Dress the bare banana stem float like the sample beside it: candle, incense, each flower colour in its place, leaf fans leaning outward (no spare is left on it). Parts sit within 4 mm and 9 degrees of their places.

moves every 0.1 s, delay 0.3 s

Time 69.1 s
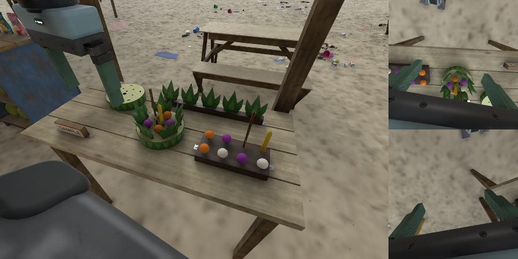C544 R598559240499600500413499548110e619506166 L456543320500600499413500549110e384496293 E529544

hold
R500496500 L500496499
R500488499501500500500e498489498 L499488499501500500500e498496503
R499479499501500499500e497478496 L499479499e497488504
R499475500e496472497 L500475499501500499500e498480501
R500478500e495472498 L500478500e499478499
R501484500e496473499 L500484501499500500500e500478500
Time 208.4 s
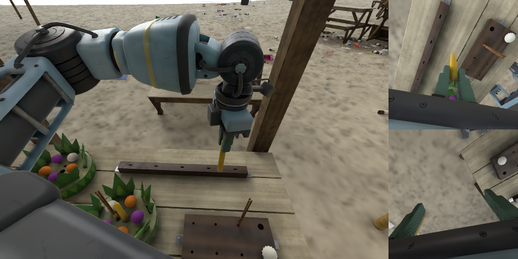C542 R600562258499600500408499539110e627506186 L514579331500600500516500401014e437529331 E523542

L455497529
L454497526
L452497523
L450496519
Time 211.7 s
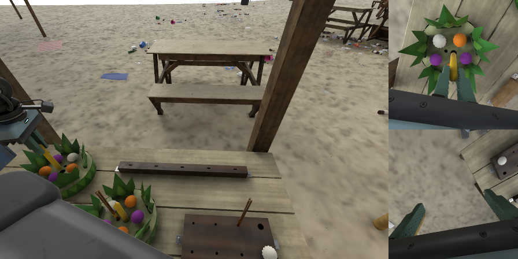C542 R600562258499600500408499539110e627506186 L383602343500600501517501401014e358552269 E523542

L500505500
L500506500
L500506500
L500506500
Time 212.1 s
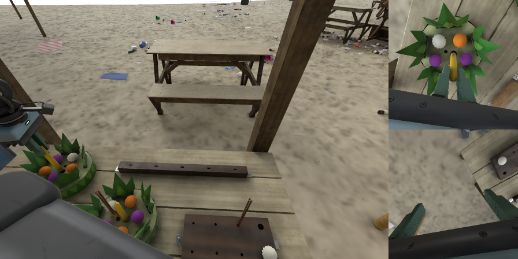C542 R600562258499600500408499539110e627506186 L382604343501600501517501401014e358552268 E523542

L500507500
L500509500
L500509500
L500509500
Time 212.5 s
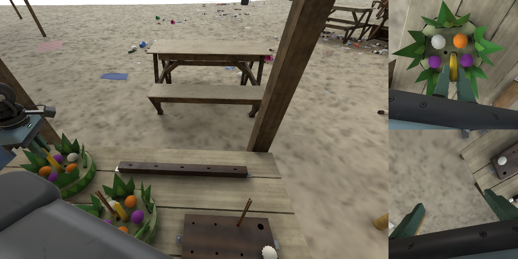C542 R600562258499600500408499539110e627506186 L382607343501600501517501401014e358552268 E523542

L500509500
L500508500
L500505500
hold
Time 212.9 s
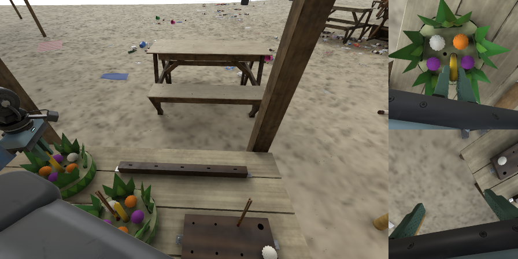C542 R600562258499600500408499539110e627506186 L382612343501600501517501401014e358552268 E523542

hold
L500500500500500500513
hold
hold
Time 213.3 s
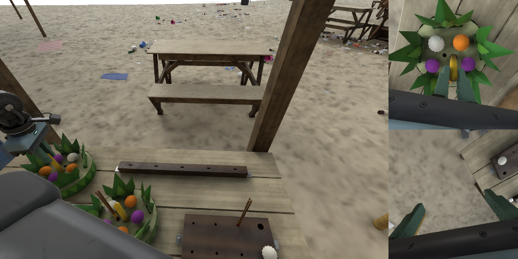C542 R600562258499600500408499539110e627506186 L382613343501600501517501401014e358552269 E523542

hold
hold
hold
hold
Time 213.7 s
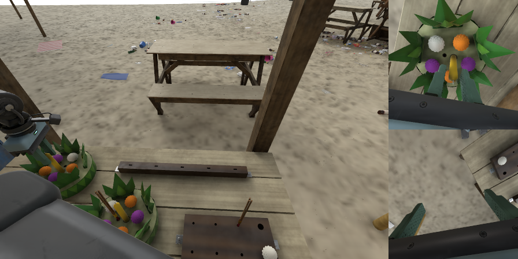C542 R600562258499600500408499539110e627506186 L382613342501600501517501401027e358552269 E523542

hold
hold
hold
hold
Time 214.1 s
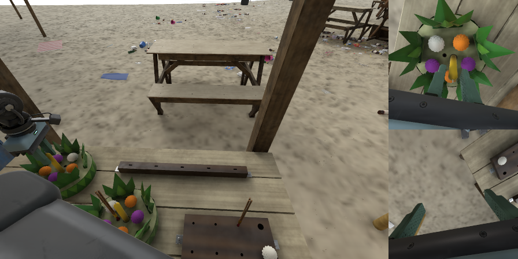C542 R600562258499600500408499539110e627506186 L382613342501600501517501401027e358552268 E523542

hold
hold
hold
hold
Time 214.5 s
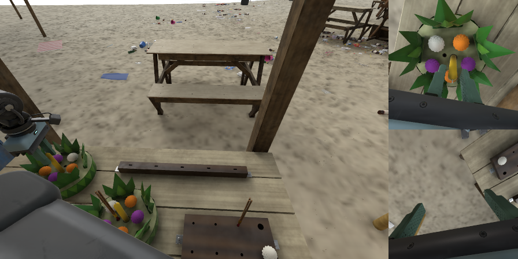C542 R600562258499600500408499539110e627506186 L382613342501600501517501401027e358552268 E523542

hold
L500492500499500500497
L500483499e499504499
L503473499
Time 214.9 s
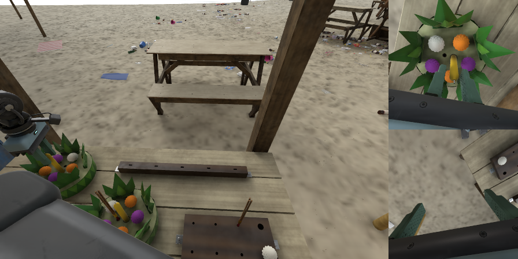C542 R600562258499600500408499539110e627506186 L382612342501600501517501401027e358552268 E523542

L508469497
L521473494
L535482490500500500500
L545488487
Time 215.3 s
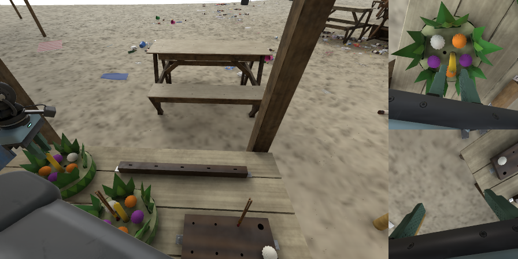C542 R600562258499600500408499539110e627506186 L385601341501600501517500401024e358552268 E523542

L550491486
L553493485e504497517
L553495484e507496522
L553496485e509493525
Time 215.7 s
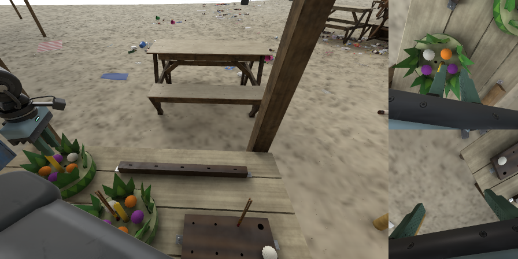C542 R600562258499600500408499539110e627506186 L405595335501600501517501401024e359550272 E523542

L554496486e512491531
L554497485e515489535
L553497485
L553497485
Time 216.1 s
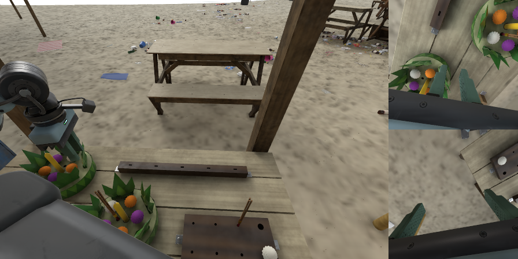C542 R600562258499600500408499539110e627506186 L425594329501600501517500401024e363547283 E523542

L554498485
L554497485500501500500e536483544
L554496484e543480543
L553496485e547483540
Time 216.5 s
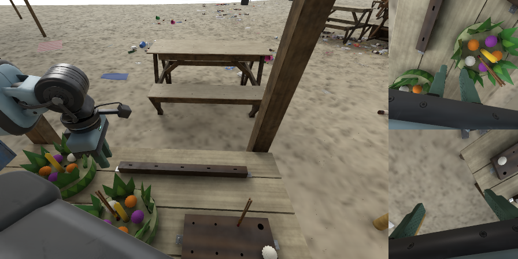C542 R600562258499600500408499539110e627506186 L452593321501600500517500401024e374542301 E523542

L553497484e550484536
L553497485
L553496485
L554497484
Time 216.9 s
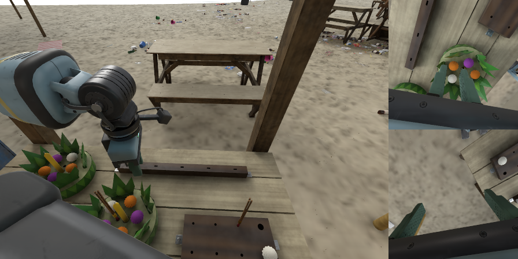C542 R599562258499600500408499539110e627506186 L472591315500600500516500401024e395534319 E523542

L554497484e560489517
L553497484e561490511
L553497485e558493507
L553499485e559495502
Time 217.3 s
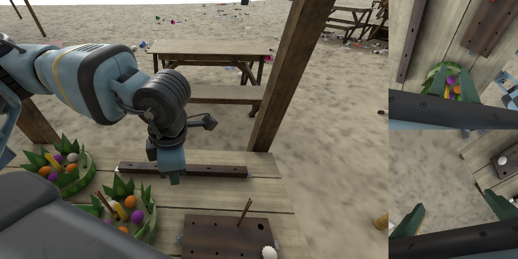C542 R600562258499600500408499539110e627506186 L495590308500600500516500401024e421529329 E523542

L552499485
L548500486
L541503488
L528505492
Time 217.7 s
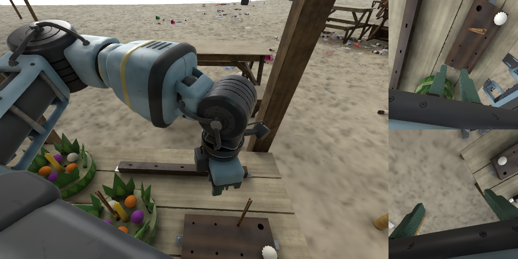C542 R600562258499600500408499538110e627506186 L518589301500600500516500401024e447526331 E523542

L516506496
L507504498
hold
hold
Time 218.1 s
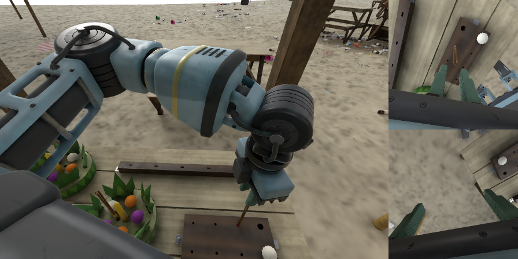C542 R600562258499600500408499539110e627506186 L532591297500600500516500401024e461528328 E523542

L499500501
hold
hold
hold
